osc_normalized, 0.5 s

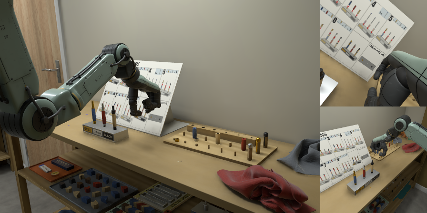R 532 287 102, 1 2 -100, 93 37 2, 12, tips 22 34 129, 24 79 131, 8 52 89, -13 48 80. Camera 134 -702 414, 41 88 -26, 90 -43 -4

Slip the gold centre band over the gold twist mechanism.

[0.481, -0.473, -0.255, -0.020, -0.003, 0.123, 0.79, 0.000, 0.000, 0.000, 0.000, 0.000, 0.000, 0.000, 0.000, 0.000, 0.000, 0.000, 0.000]
